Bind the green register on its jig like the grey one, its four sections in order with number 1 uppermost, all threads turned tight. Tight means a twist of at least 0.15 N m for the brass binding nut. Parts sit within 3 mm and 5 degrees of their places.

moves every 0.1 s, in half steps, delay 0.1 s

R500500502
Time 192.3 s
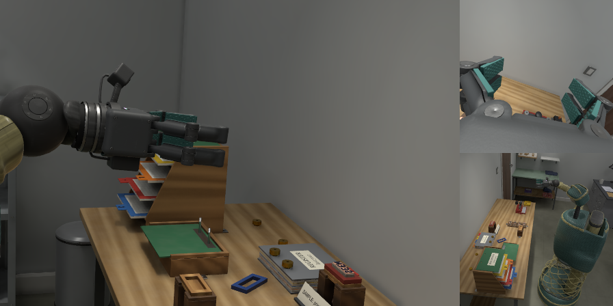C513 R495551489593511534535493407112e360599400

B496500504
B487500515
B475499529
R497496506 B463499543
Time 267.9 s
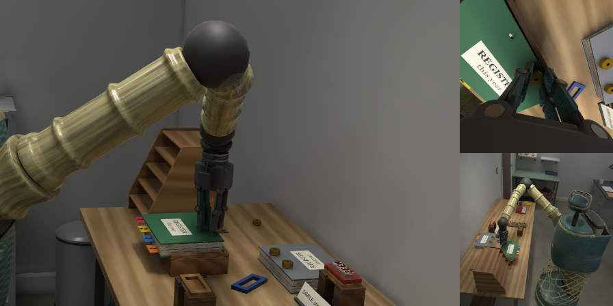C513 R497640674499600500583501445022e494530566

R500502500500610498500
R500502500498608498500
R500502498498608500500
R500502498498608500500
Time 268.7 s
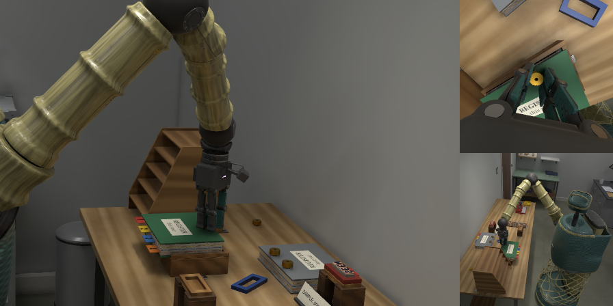C513 R497640674500600501434501425022e471506584

R500502500496608499500
R500502500498606500500
R500502500498606500500
R500502500498600500500e426474571
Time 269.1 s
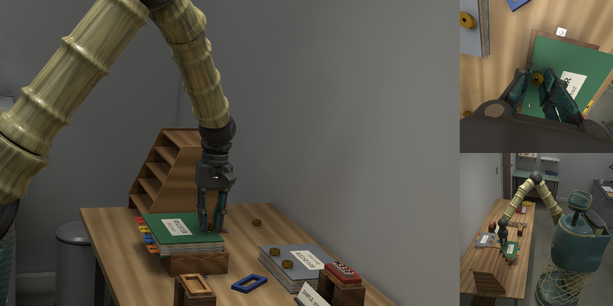C513 R497640674500600501401500486022e461500594

R500502500498564500500
hold
hold
hold
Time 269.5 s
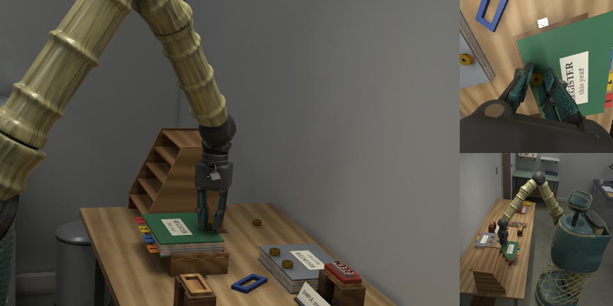C513 R497640674500600501403500524022e451496603

R500500500500500500500
hold
hold
hold
R500500500500498500512
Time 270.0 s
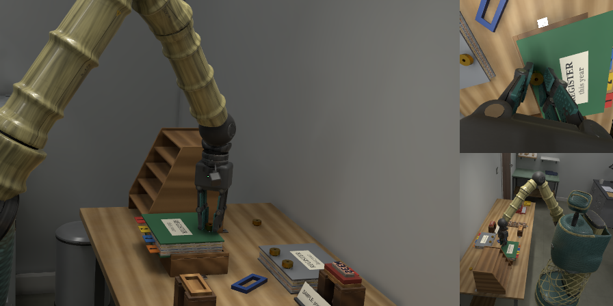C513 R497640674500600501403500524022e451496603

hold
R500500500500500500500
hold
R498500500498482500500
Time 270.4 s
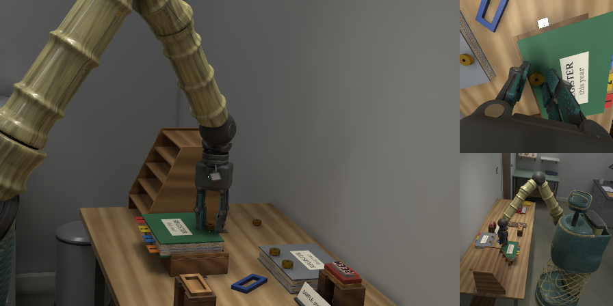C513 R497640674500600501403500524034e451496603

R498500500498440500500
R500502500500408500500
R502502498500394500500
R500500500500392500500
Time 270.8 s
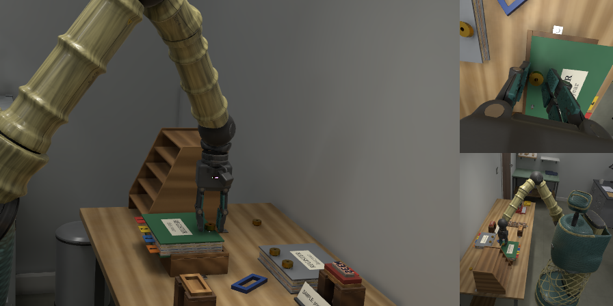C513 R497640674500600500403500476034e458499597

R498498502500392500500
R498500500500392502500e566542442
R500500500500394502500
R500500500502392502500
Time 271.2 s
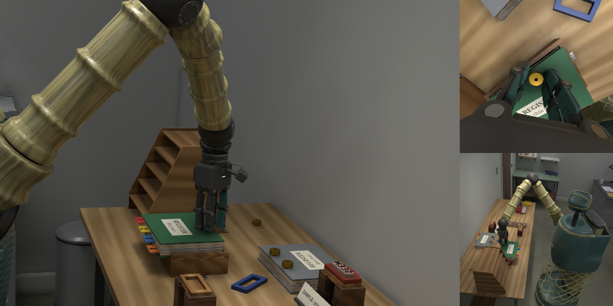C513 R497640674500600500451500413034e472507584

R500500500502392500500
R500500500500392500500
R500500502500394500500e546550468
R500500502500392502500
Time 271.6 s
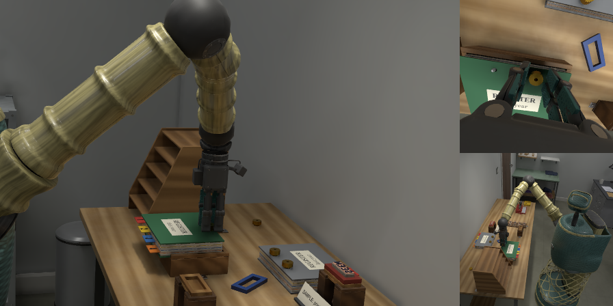C513 R497640674500600500538500407034e487521571

R500500500500392502500
R500502500500392500500
R500500502502392500500
R498500502500392500500
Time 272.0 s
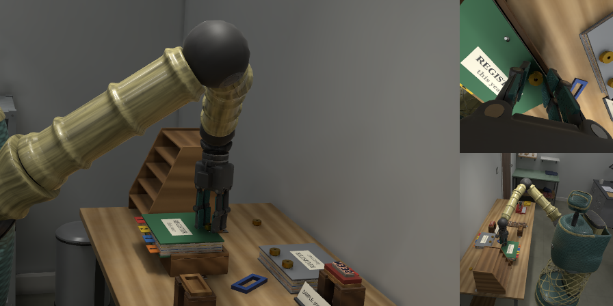C513 R497640674500600500593500463034e496532565

R500500500500392500500
R500500502500392502500
R500500502500392502500
R500500502500392500500
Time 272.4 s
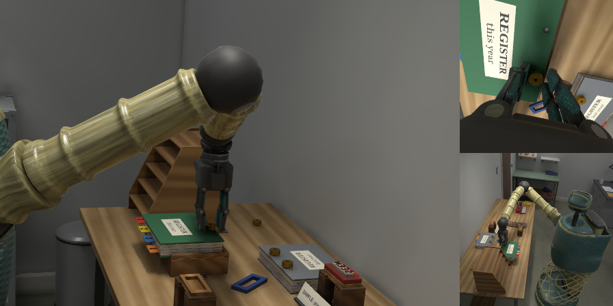C513 R497640674500600500591500542034e502542561

R498500500500392500500
R498500500500392500500
R498500502500394500500
R500500502500392500500
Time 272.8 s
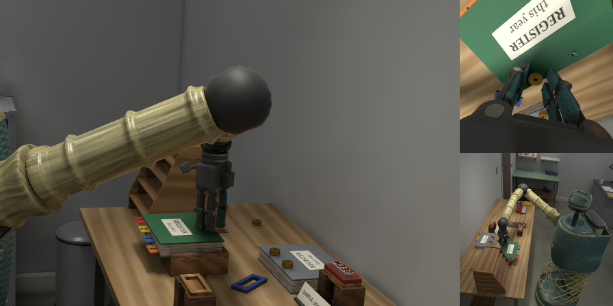C513 R497640674500600500542500591034e505548559

R498500502500392502500
R498500500500392502500
R500500500500392500500
R500500500500408500500
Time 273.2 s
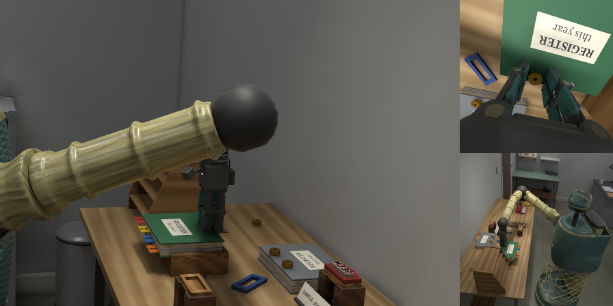C513 R497640674500600500455500589034e508556558

R498500502500450500500
R500500502500484500500
hold
R498500500500500500466
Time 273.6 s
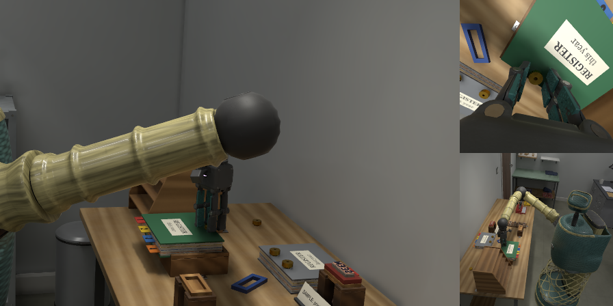C513 R497640674500600500436500577034e509558557

hold
hold
hold
R500498502500518500500
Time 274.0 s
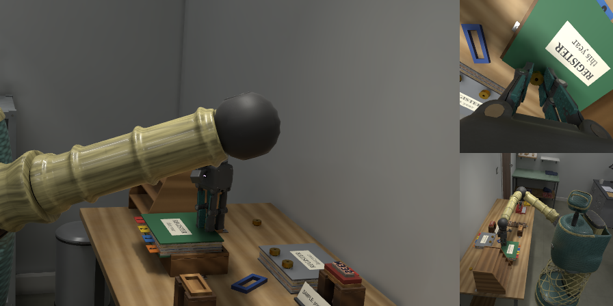C513 R497640674500600500436500577022e509558557

R500498502500558500500
R500498502500592498500
R500500502500606498500
R500500502500610500500
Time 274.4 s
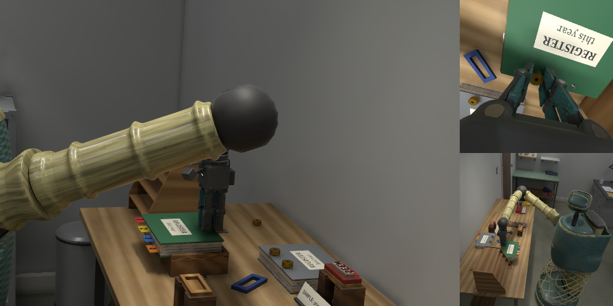C513 R497640674500600500478500598022e508555558

R500500502500610500500
R500500502500608500500
R500500502500608500500
R502500502500610500500
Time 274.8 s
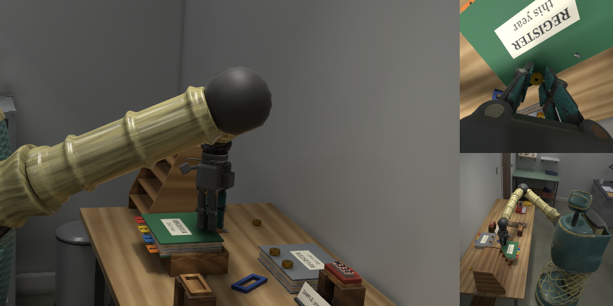C513 R497640674500600500563500577022e504546560

R502500502500608500500
R502500502498608500500
R500500502498608500500
R500500502500608498500
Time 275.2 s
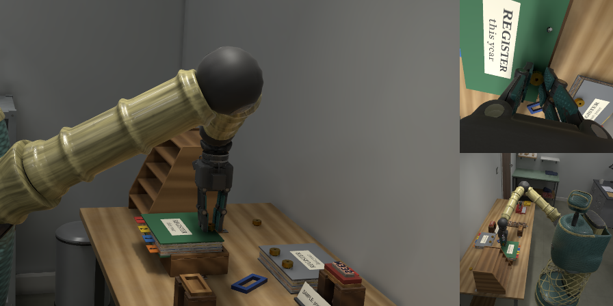C513 R497640674499600500600501509022e499538563

R500500500500610498500
R500500500500610498500
R500500500498608498500
R500500500498608500500
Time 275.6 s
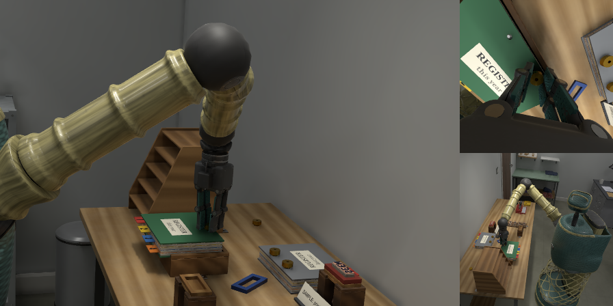C513 R497640674499600501581501441022e495530565

R500500500498608500500
R500500500498606498500
R500500500498608498500
R500500500498608498500
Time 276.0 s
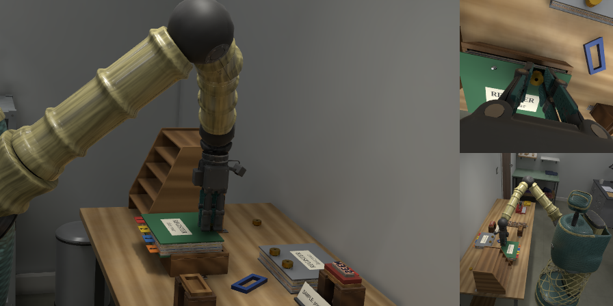C513 R497640674499600501505501400022e484517573

R500500500498608498500e437442551
R500500500498608500500
R500500500498608500500
R500500500496606499500
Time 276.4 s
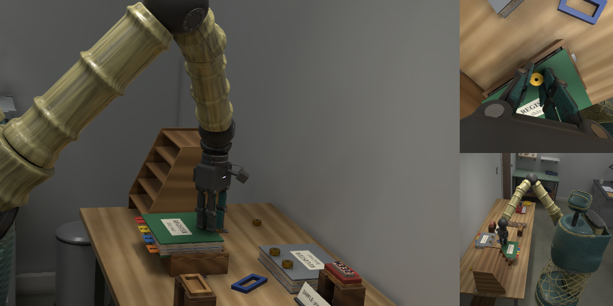C513 R497640674500600501438501421022e475509581

R500500498496608499500
R500500500498606500500e425460569
R500500500498608500500
R500500500496590498500
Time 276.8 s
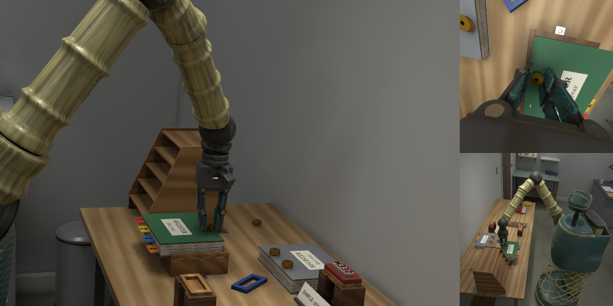C513 R497640674500600501401500489022e461500594

R500500500498550498500
hold
hold
R500500500498500500512
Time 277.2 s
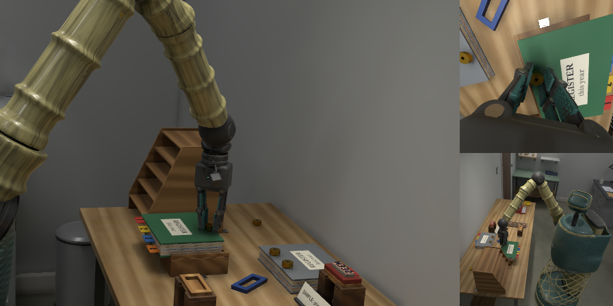C513 R497640674500600500402500521022e453497602

hold
hold
hold
R500500500500496500500
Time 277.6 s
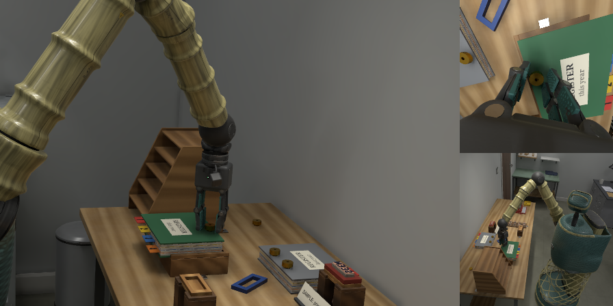C513 R497640674500600500402500522034e452497603

R500500500500462500500
R500500500500420500500
R500500498502398500500
R500500498502392502500
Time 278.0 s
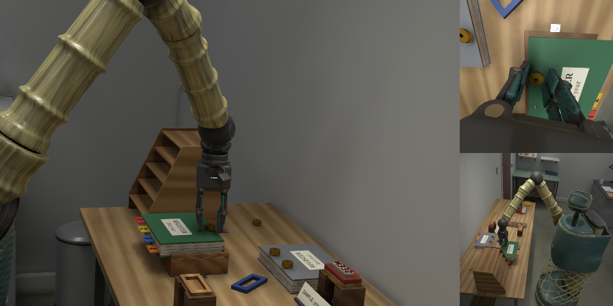C513 R497640674500600500404500474034e461500594

R498500500500390502500
R500500502500392500500
R500500502500392500500
R498500500500392500500
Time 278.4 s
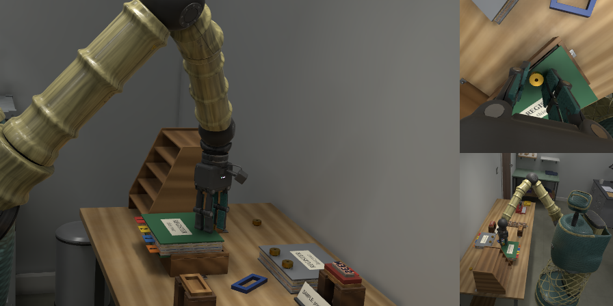C513 R497640674500600500444500417034e473507583

R500500500502392500500e554550452
R500500500500392502500
R500500500500392502500
R500500500500392500500
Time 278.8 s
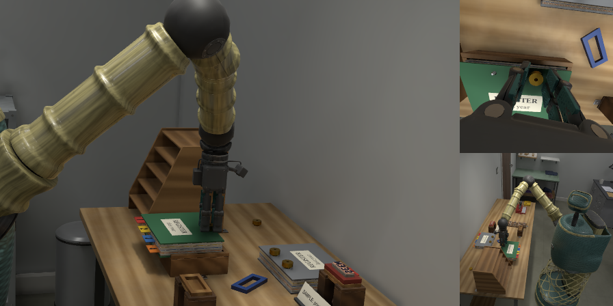C513 R497640674500600500522500402034e485518573

R500500500502392500500
R498500502500392502500
R500500502500394502500
R500500502500392500500
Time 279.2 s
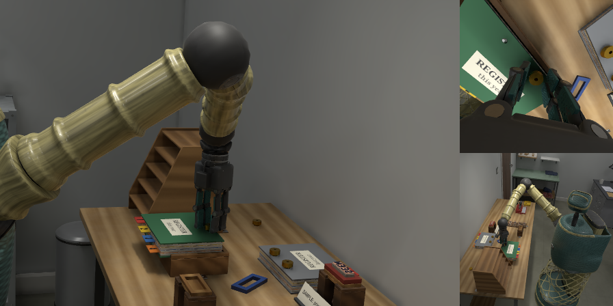C513 R497640674500600500586500448034e494530566

R500500500500392500500
R498500500500392500500
R500500502500392502500
R500500502500392502500
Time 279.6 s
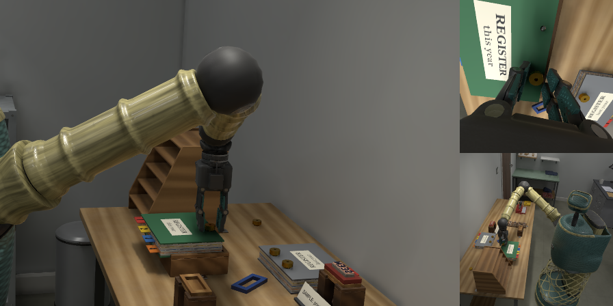C513 R497640674500600500597500526034e500540562

R500500502500392500500
R500500502500392500500
R498500502500392500500
R498500500500392500500
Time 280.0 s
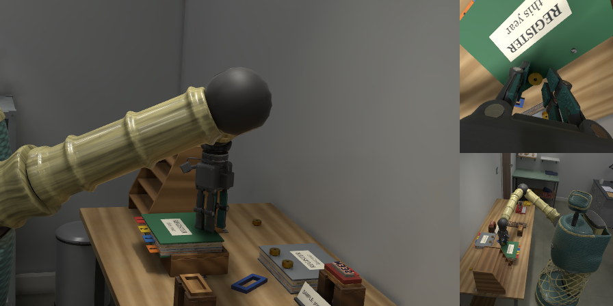C513 R497640674500600500548500588034e505548560

R498500500500392502500
R500500502500392502500
R500502502500392500500
R498500500500396500500
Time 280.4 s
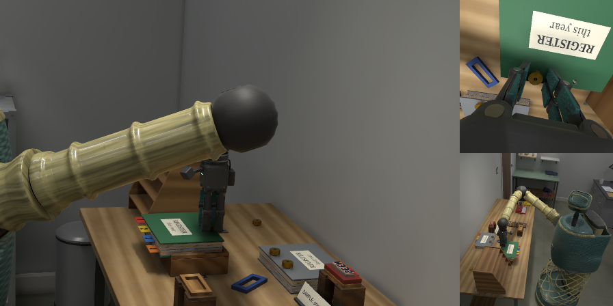C513 R497640674500600500461500592034e508556558

R498498500500426500500
R500498500500468500500
hold
R498502500500500500466
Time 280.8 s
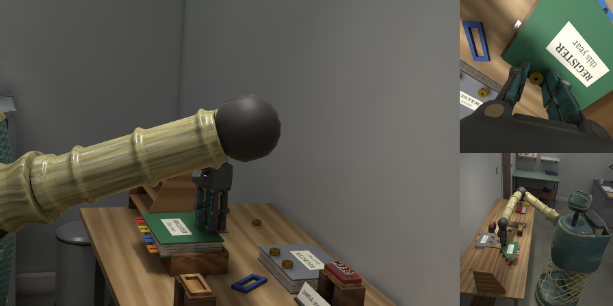C513 R497640674500600500433500574034e509559557

hold
R500500502
hold
R500498502500502500500
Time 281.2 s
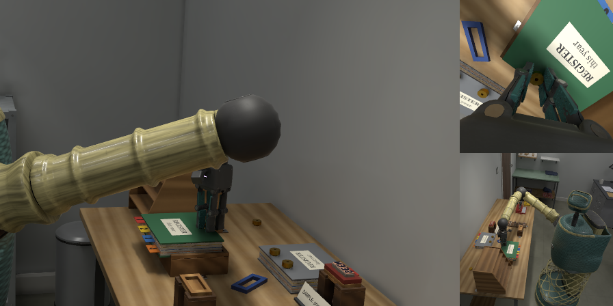C513 R497640674500600500433500574022e509559557

R500498502500532500500
R500498502500576500500
R500498502500600500500
R500498502500608500500
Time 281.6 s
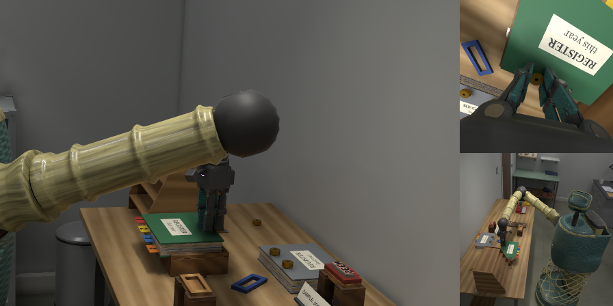C513 R497640674500600500464500593022e509557558

R500498502500608498500
R500498502500608498500
R500500502500610500500
R502500502500610500500
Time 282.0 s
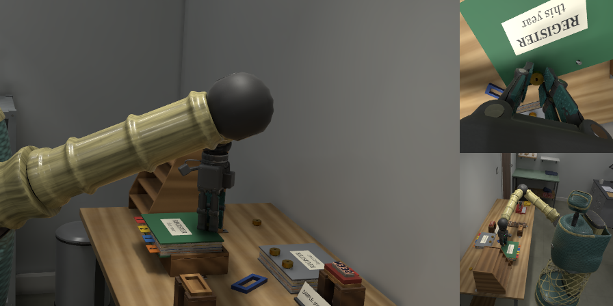C513 R497640674500600500542500591022e506550559

R502500502500608500500
R502500502500608500500
R500500502498608500500
R500500502498608500500
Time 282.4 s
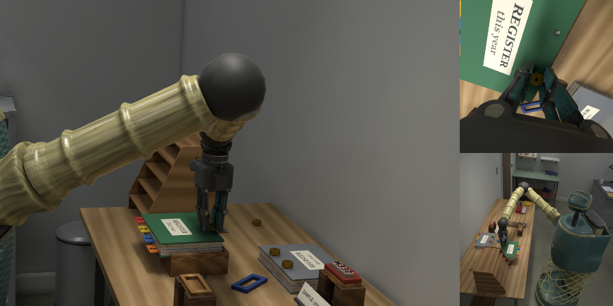C513 R497640674499600500597501524022e501540562

R500500502500608498500
R500500500500608498500
R502500500500610498500
R502500500498608498500
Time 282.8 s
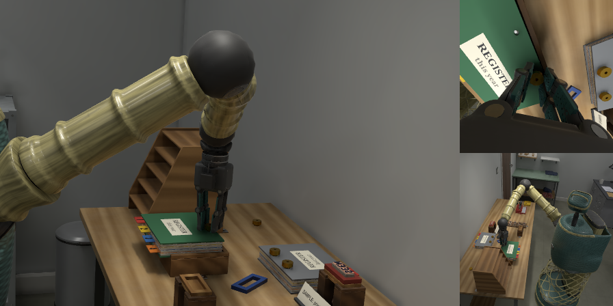C513 R497640674499600501589501455022e497533564

R500500500498608500500
R500500500498608500500
R500500500498608498500
R500500500498608498500
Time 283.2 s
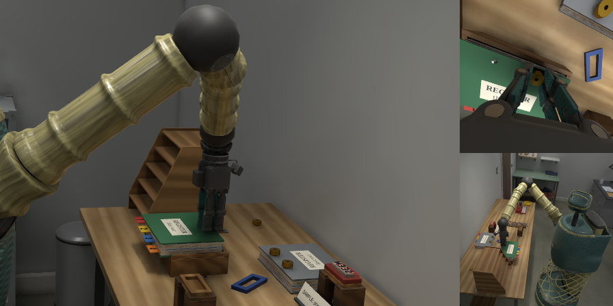C513 R497640674499600501520501402022e487521571

R500500500498608498500
R500500500498608500500
R500500498498608500500
R500500498496608499500
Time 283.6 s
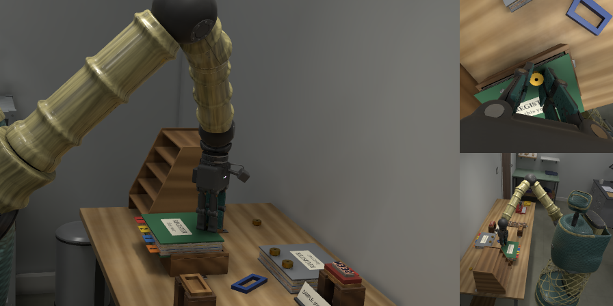C513 R497640674500600501443501418022e476510580

R500500500496608499500
R500500500498606500500e429454568
R500500500498606500500
R500500500498606500500
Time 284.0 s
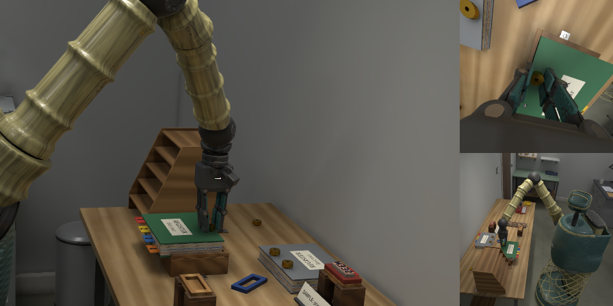C513 R497640674500600501404500474022e466502590

R500500500498576500500
R500500500498534498500
hold
hold
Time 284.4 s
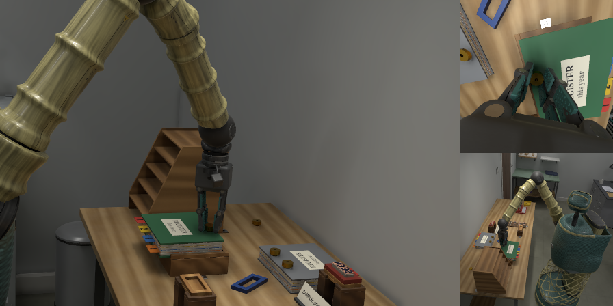C513 R497640674500600501402500518022e456498599

R500500500498500500512
hold
hold
hold
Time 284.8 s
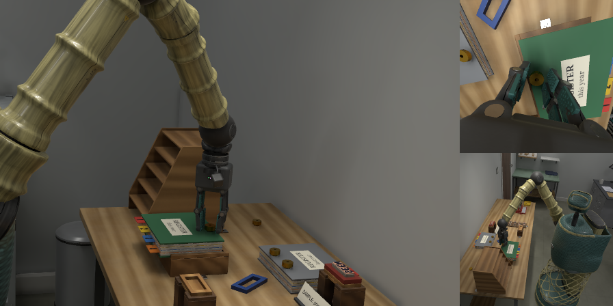C513 R497640674500600500402500518034e455498600

R500498500500486500500
R500500500500444500500
R500500500500408500500
R500500500502392500500
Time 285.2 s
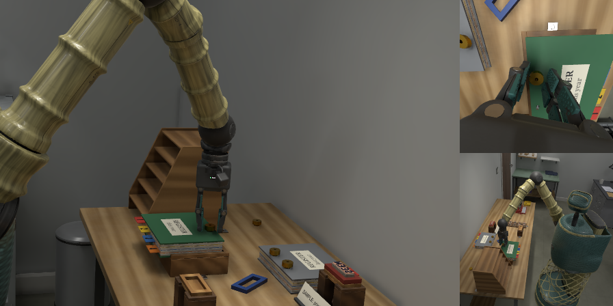C513 R497640674500600500400500491034e458499597

R498500500502390500500
R498500500500390500500
R500500500500390502500
R500502500500390502500
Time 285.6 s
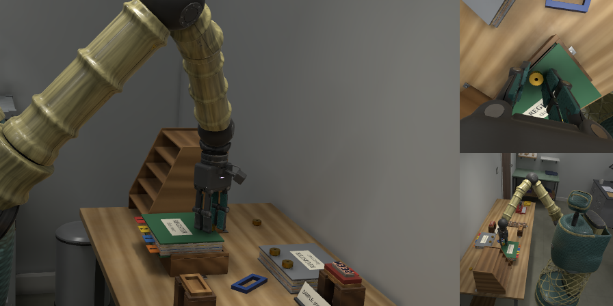C513 R497640674500600500448500415034e477510580

R500502500500392500500e552550456
R498500500500390500500
R498498502500390500500
R500500500500390502500
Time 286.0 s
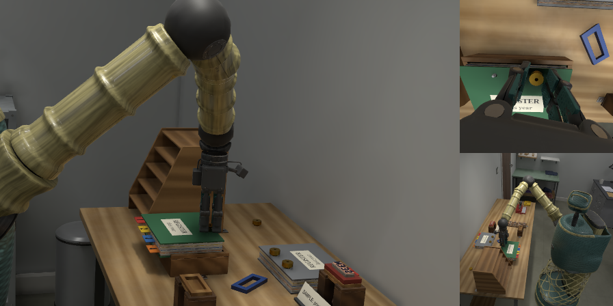C513 R497640674500600500526500403034e488522571

R502500500500390502500
R500500502500392502500
R500500502500390500500
R500502500502390500500
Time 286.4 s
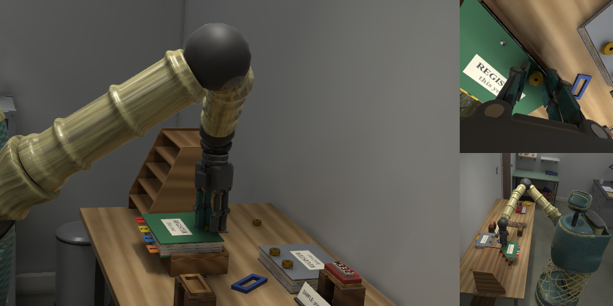C513 R497640674500600500588500453035e496533565

R500500500502390502500
R500500500500390502500
R498500502500404500500
R498500502500444500500
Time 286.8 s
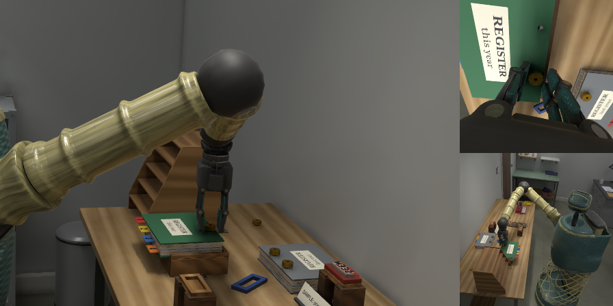C513 R497640674500600500598500522034e501541561

R500500500500482500500
R500500502
R500500502500500500466
hold
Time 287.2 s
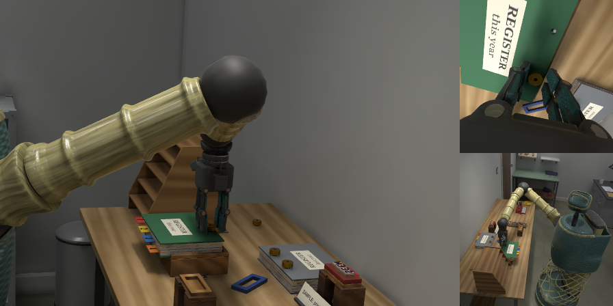C513 R497640674500600500593500537034e502543561

hold
hold
R500500500500514500500
R500500500500554498500
